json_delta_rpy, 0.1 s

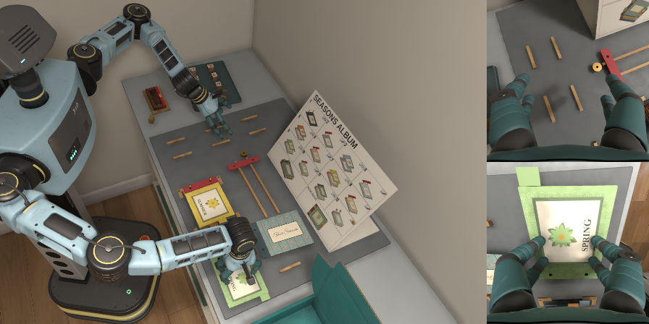R 601 -205 38, 0 0 -100, -87 -50 0, 64, tips 19 -40 131, 19 41 131, -19 41 131, -19 -40 131. L 483 308 110, 56 9 -82, 17 -99 0, 109, tips 19 62 131, 19 -63 131, -19 -62 131, -19 62 131. Base. Camera 630 -654 1132, -5 61 -79, 99 12 4

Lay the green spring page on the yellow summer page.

{"right": {"position": {"x": 0.8, "y": 0.3, "z": 4.0}, "grip": 0.44}}
